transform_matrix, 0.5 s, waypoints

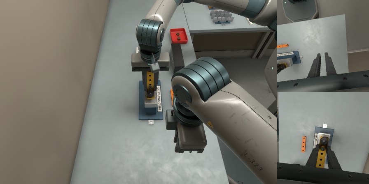R 635 6 142, 0 0 -100, 100 0 0, 27. L 564 286 240, 0 0 -100, 0 100 0, 16. Base. Camera 647 477 729, 5 -61 -79, -100 -1 -5
right matrix: 0.004 1.000 -0.001 0.635 1.000 -0.004 0.003 0.006 0.003 -0.001 -1.000 0.142; gripper: 0.027
left matrix: -1.000 0.003 0.001 0.564 0.003 1.000 -0.005 0.286 -0.001 -0.005 -1.000 0.240; gripper: 0.016
base: 0.000 0.000 0.000

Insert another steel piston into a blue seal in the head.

right matrix: 0.004 1.000 -0.003 0.635 1.000 -0.004 0.002 0.006 0.002 -0.003 -1.000 0.165; gripper: 0.028
left matrix: -1.000 0.002 0.001 0.564 0.002 1.000 -0.005 0.286 -0.001 -0.005 -1.000 0.240
